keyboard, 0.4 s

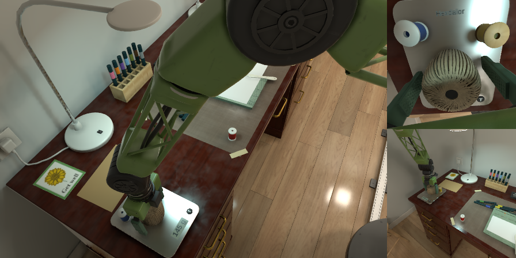R -182 777 333, 0 100 0, 34 0 94, 104. Base. Camera 817, -6 77 63, 100 8 0

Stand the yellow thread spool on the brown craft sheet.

> r9
